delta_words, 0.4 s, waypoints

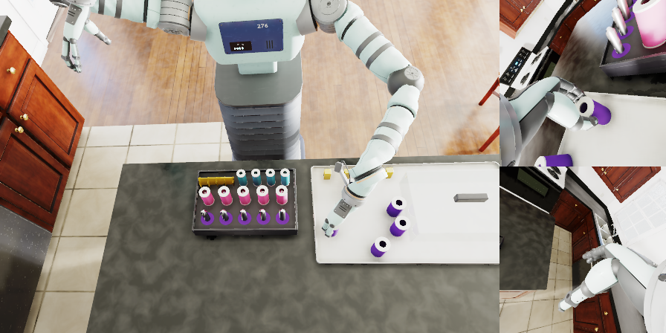R -428 580 633, 0 100 0, -58 0 -82, 81, tips 13 -10 103, 18 89 104, 3 90 105. L 140 981 336, 0 100 0, 65 0 76, 33, tips 13 -16 104, 18 -62 105, 3 -61 105. Base. Camera 1046, -8 88 47, 100 10 0

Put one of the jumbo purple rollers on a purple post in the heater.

R right 0 L up 14 close 15t501486498i500510498m500505499 B500500500
